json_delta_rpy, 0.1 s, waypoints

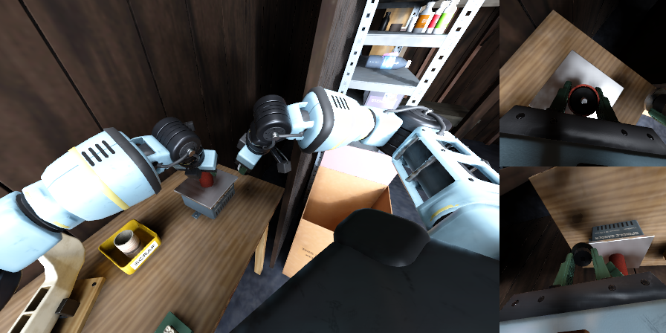R 512 -256 154, 46 1 -89, -40 89 -20, 31. L 588 -152 125, 40 -31 -86, -62 -79 0, 42. Base. Camera 180 -47 481, 64 -43 -64, -56 -83 0

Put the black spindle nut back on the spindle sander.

{"right": {"position": {"x": 0.1, "y": 0.3, "z": 0.4}, "rotation": {"roll": 0.0, "pitch": 0.4, "yaw": -0.1}, "grip": 0.00}, "left": {"position": {"x": 0.2, "y": 0.2, "z": 0.5}, "rotation": {"roll": -0.1, "pitch": -0.2, "yaw": 0.0}, "grip": 0.56}, "base": {"forward": 0.3, "left": 0.0, "turn_left": 0.0}}
